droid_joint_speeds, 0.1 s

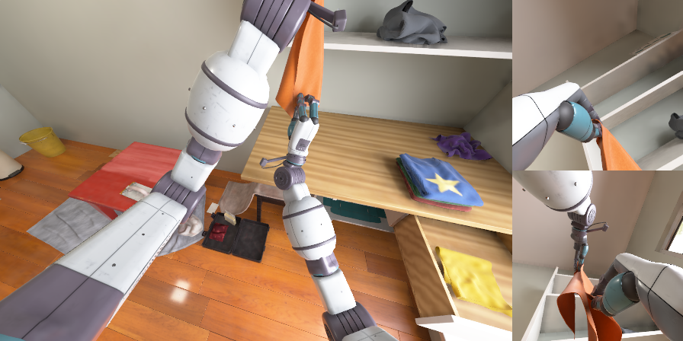R joints 44 5 -16 105 39 47 -30, 756 -145 1120, 88 -9 47, -48 -27 84, 0, tips 21 48 154, 31 61 154, 6 59 154. L joints 88 2 -33 112 -8 -55 33, 809 -137 1379, 89 -34 -29, -27 11 -96, 0, tips 24 -50 154, 25 -68 155, 6 -56 152. Torso joints 401. Base. Head 0 46. Camera 228 -1 1352, 69 0 -72, 0 -100 0

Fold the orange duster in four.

[-0.13, -0.05, -0.04, 0.23, 0.21, -0.22, -0.44, 1.00, 0.000, 0.000, 0.000, 0.000, 0.000, 0.000, 0.000, 0.000, 0.000, 0.13, 0.22, -0.14, -0.17, 0.27, 0.14, 0.15, 1.00, 0.000, 0.000, 0.000, 0.000, 0.000, 0.000, 0.000, 0.000, 0.000, 0.003, 0.000, 0.000, 0.00, 0.00, 0.00]
